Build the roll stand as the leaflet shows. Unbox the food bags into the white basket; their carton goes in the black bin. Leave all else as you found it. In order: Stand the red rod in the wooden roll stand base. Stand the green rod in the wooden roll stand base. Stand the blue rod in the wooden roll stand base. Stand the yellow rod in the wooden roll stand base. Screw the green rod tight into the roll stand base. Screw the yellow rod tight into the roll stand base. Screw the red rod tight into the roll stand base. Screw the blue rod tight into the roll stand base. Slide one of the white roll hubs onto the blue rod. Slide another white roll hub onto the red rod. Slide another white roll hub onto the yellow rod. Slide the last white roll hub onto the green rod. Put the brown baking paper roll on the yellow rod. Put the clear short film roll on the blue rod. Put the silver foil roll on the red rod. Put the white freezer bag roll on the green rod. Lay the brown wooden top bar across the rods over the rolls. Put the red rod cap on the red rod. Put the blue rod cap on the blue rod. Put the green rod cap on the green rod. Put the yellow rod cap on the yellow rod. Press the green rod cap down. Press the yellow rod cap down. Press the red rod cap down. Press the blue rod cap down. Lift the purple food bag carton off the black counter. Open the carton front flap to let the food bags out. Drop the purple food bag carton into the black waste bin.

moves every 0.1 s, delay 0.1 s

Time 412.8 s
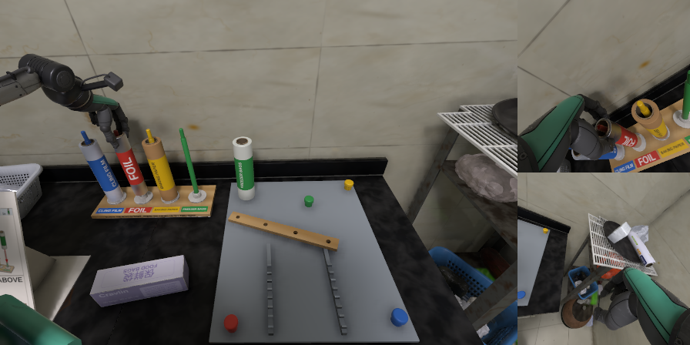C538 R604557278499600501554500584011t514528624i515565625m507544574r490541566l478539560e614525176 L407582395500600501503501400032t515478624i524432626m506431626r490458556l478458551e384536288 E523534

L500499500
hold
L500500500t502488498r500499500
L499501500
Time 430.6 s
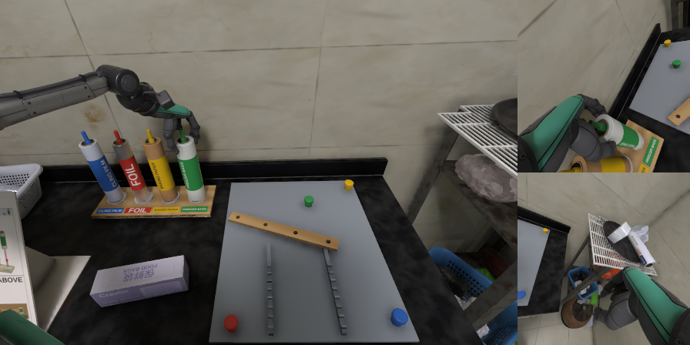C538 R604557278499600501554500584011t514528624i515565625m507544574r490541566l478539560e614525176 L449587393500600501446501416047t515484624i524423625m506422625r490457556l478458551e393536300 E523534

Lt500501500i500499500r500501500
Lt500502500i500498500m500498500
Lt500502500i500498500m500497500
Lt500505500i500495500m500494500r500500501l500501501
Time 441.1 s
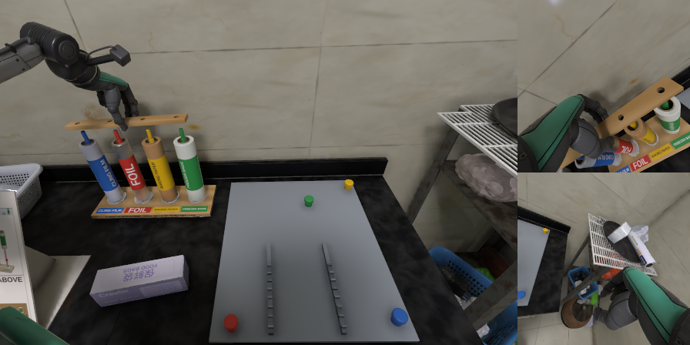C538 R604557278499600501554500584011t514528624i515565625m507544574r490541566l478539560e614526176 L417570394500600501497501400027t515475624i524433625m506433625r490457555l478458551e386535291 E523534

hold
hold
L502505501500499503500
L503509501500499505500
L503509500500499504500
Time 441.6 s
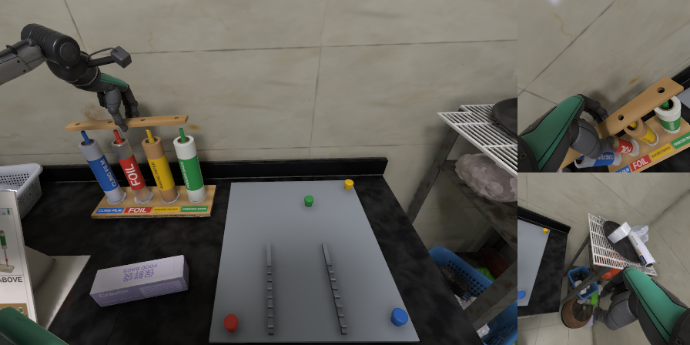C538 R604557278499600501554500584011t514528624i515565625m507544574r490541566l478539560e614526176 L418572394498600501498501400027t515475624i524433625m506433625r490457555l478458551e386536291 E523534

L501506500
L500505500
L499505500
hold
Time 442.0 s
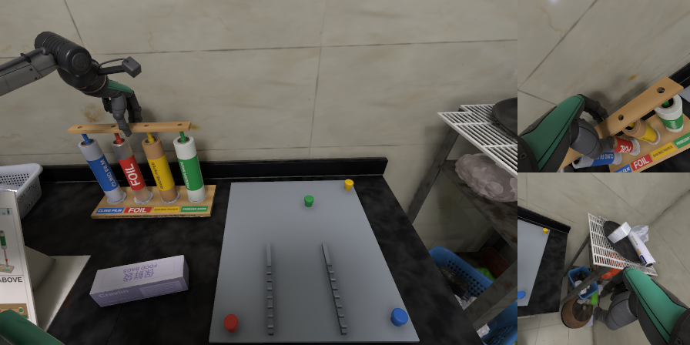C538 R604557278499600501554500584011t514528624i515565625m507544574r490541566l478539560e614526176 L418574394496600501498501400027t515475624i524433625m506433625r490457555l478458551e386536291 E523534

hold
hold
L500505499
L500511499
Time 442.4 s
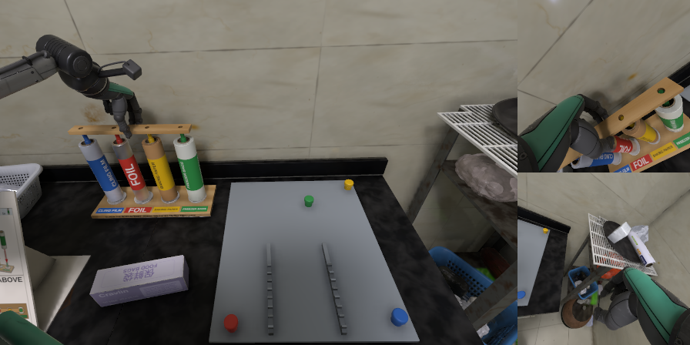C538 R604557278499600501554500584011t514528624i515565625m507544574r490541566l478539560e614526176 L418576394496600501498501400027t515475624i524433625m506433625r490457555l478458551e386536291 E523534

L500513500
L500510500
L500505499
hold
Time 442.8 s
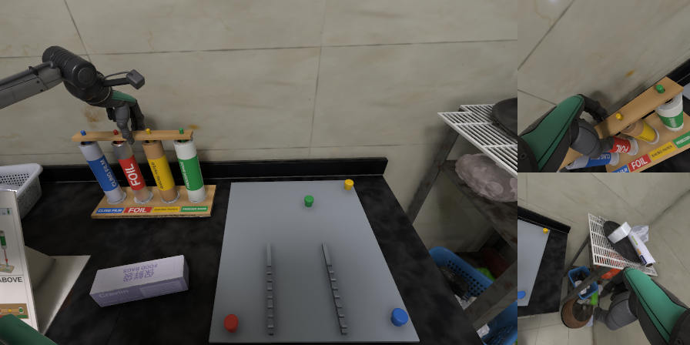C538 R604557278499600501554500584011t514528624i515565625m507544574r490541566l478539560e614526176 L418580394496600501498501400027t515475624i524433625m506433625r490457555l478458551e386536291 E523534

hold
L500499500t501484496i499509498m500508497
L500498500t500494499i500503499m500503499
L500497500t500501500i500499500m500499500
Lt500501500i500499500m500499500
Lt500501500i500498500m500498500
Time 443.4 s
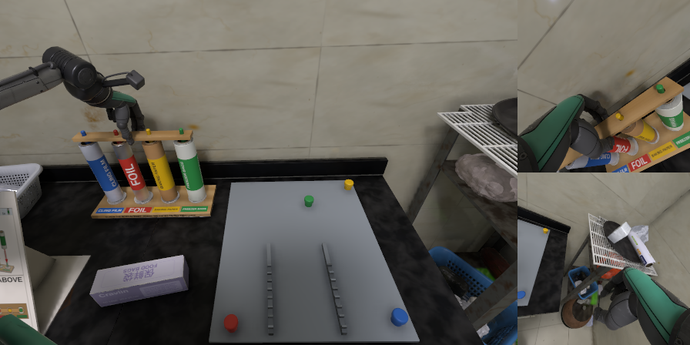C538 R604557278499600501554500584011t514528624i515565625m507544574r490541566l478539560e614526176 L418580394496600501498501400030t515477624i524432626m506432625r490457555l478458551e386536291 E523534

Lt500502500i500498500m500498500
Lt500505500i500494500m500494500r500501501l500501501
Lt500506500i500493500m500494500r500501502
Lt500504500m500495500r500501505l501502505
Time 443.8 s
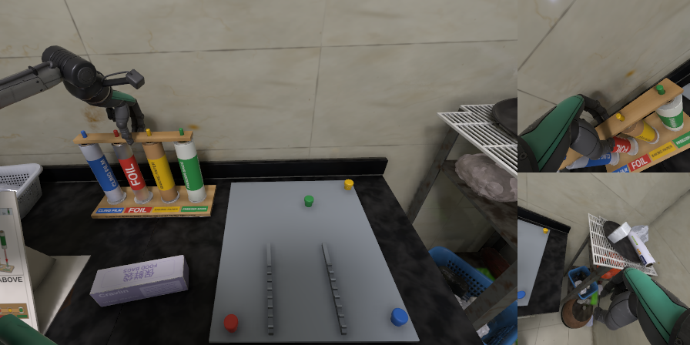C538 R604557278499600501554500584011t514528624i515565625m507544574r490541566l478539560e614526176 L418579394496600501498501400038t515480624i524427626m506427626r490458556l478459551e386536291 E523534

Lr500501504l501501504
Lr500501506l501502504 E501500
Lr500501505l501501504 E516505
Lr500501505l500500504 E541513
